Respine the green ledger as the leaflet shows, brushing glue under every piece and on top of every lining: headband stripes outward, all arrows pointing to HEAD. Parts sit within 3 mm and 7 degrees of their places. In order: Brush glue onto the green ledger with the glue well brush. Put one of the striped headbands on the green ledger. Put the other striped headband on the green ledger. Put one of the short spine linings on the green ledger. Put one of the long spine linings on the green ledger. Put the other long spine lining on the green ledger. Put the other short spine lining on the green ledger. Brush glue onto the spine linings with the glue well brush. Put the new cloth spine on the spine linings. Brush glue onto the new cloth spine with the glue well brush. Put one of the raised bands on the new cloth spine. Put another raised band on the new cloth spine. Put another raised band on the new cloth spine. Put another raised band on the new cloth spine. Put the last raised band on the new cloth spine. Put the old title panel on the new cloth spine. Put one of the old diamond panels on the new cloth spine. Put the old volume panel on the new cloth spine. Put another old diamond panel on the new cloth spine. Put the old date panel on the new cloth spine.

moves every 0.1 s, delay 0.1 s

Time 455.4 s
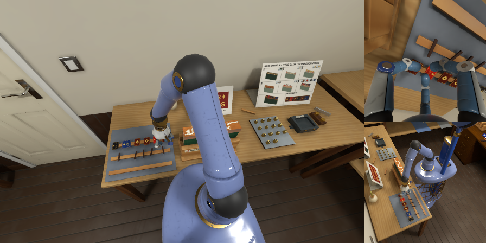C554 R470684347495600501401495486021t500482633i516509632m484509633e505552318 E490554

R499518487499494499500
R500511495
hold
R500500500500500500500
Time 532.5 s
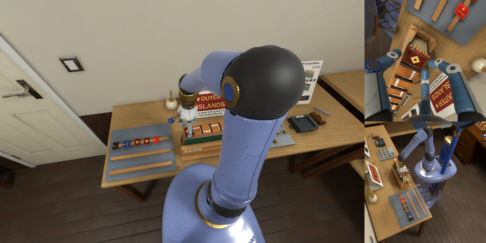C554 R505644349500600500485500599047t500437647i514508647m487508647e524532288 E490554

Ri501500500m499501500
Ri501500500m499501500
Ri501500500
Ri501501500m499500500
Ri501501500m499500500
Ri501501500m499500500
R500498500t500502500i501501500m498501500
R499490500
R495482501
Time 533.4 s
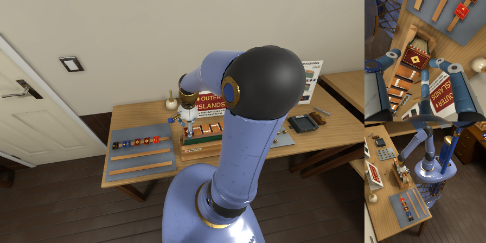C554 R505644349500600500485500599050t500437647i516510647m485509647e524532288 E490554

R478484507
R461493513
R450507517500499500500
R450518516
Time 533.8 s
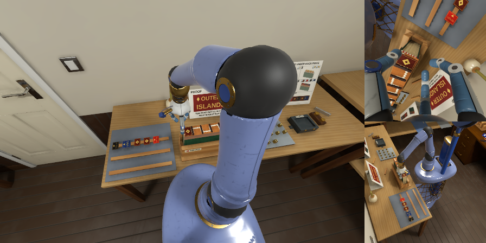C554 R494639353501600500485500599050t500438647i516510647m484509647e523533289 E490554

R455531514500499501500
R461540512
R466546511
R469548510
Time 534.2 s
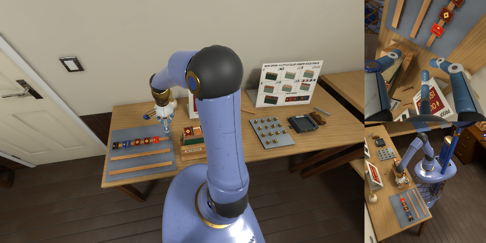C554 R476652358501600499484501599050t500438647i516510647m484509647e513540303 E490554

R470549509e476529532
R471549509
R472548509501499501500
R475545508
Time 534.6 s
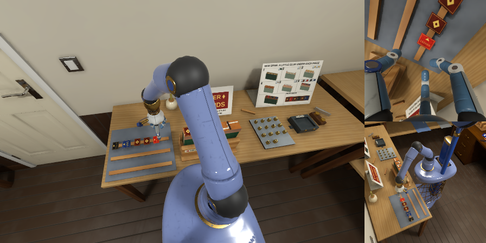C554 R464672363500600499484501599050t500438647i516510647m484509647e502552317 E490554

R483536505
R493525502
R499513501
hold
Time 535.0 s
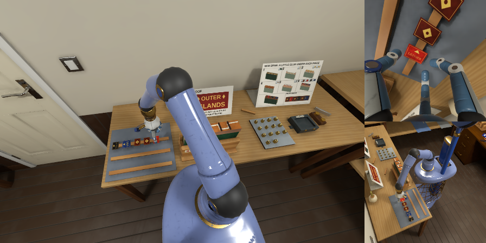C554 R458686364500600499483501599050t500438647i516510647m484509647e494563323 E490554

hold
hold
R500500500
Ri496497500m505497500
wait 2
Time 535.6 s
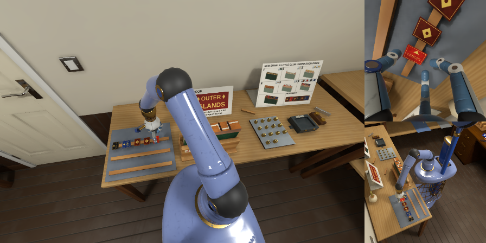C554 R457686365500600500483500599049t500438647i515509647m484509647e493563324 E490554

hold
hold
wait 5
R500506500t500499500
R500513499
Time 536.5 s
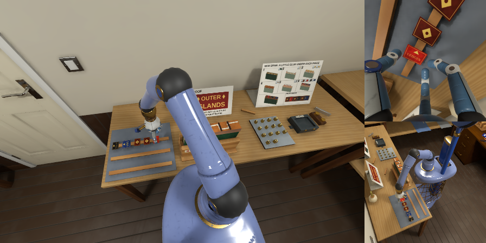C554 R457686365500600500483500599043t500438647i512507647m489507647e493563324 E490554

R500516500
R500514500t500499500
hold
R501503499
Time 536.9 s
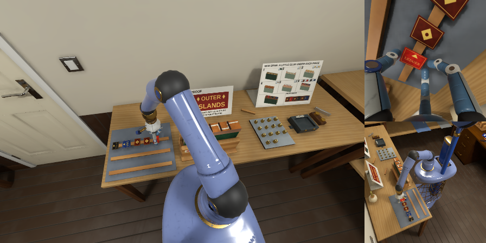C554 R457692365500600500483500599044t500437647i512507647m489507647e492567326 E490554

hold
R500500500
Rt500505501
hold
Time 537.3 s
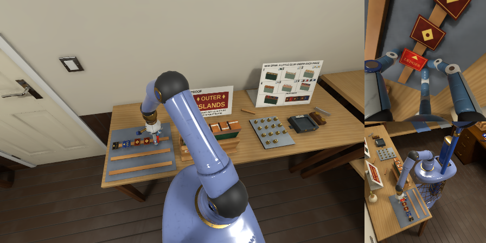C554 R457693365500600500483500599044t500437647i512507647m489507647e492567326 E490554

hold
Rt500502500
hold
Rt500502500
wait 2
Rm499500500
hold
Rt500501499m498500500
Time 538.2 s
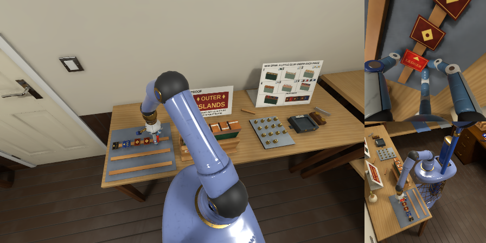C554 R457693365500600500483500599041t500442647i512507647m488507647e491567326 E490554

Rt500500499m500500499
hold
Rt500503500
Rt500505500
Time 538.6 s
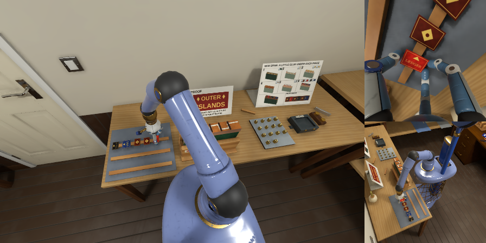C554 R457693365500600500483500599041t500442647i512507647m488507646e491567326 E490554

R500498500t500505500i500499499
R500492500t500505500m501498500
R501485500t500505500m500498500
R505479499i500497499m500497500
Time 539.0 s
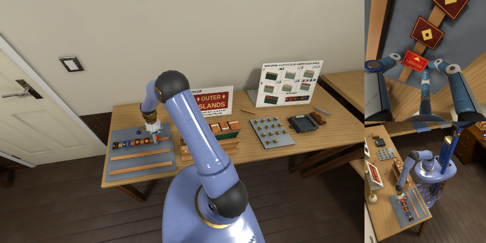C554 R457691365500600500483500599040t500445647i512508647m488508647e492567325 E490554

R509475498i499497500
R512473497i500497500
R514473497
R515474496
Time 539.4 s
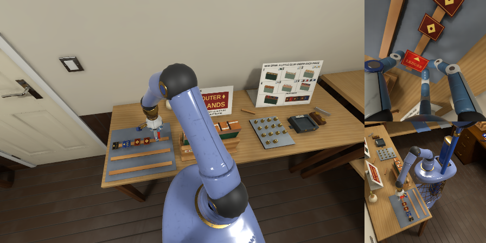C554 R462679363499600500483500599040t500445647i512508647m488508647e498557321 E490554

R514474497
R514474497
R514474497499501499500
R514474497
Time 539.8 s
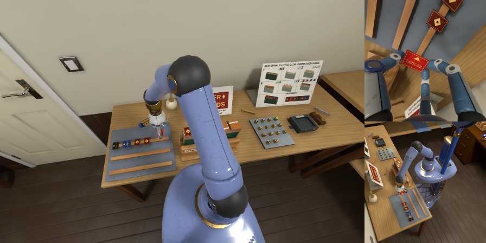C554 R467669362499600500483499599040t500445647i512508647m488508647e502551316 E490554

R514475497
R514475497
R514474497
R514474496
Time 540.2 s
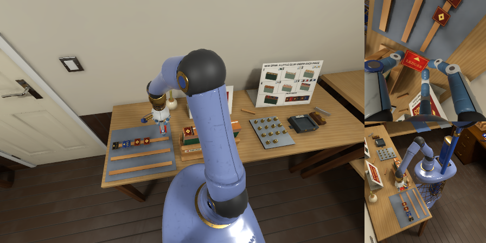C554 R473659361500600500484500599040t500445647i512508647m488508647e508545311 E490554

R514474497
R515474497
R516475496
R518477496
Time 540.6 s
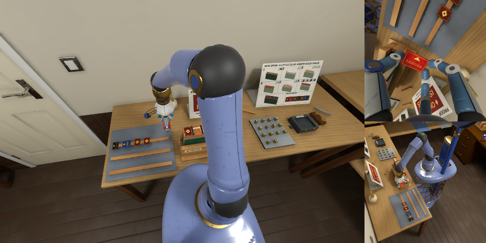C554 R479648359500600500484500599040t500445647i512508647m488508647e514540304 E490554

R520479496500501500500
R523483495
R525486494
R527490494
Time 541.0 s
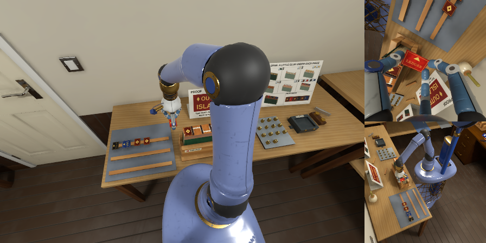C554 R488640357499600500485499599040t500445647i512508647m488508647e519536296 E490554

R528493494
R529496494
R529498493
R529499493
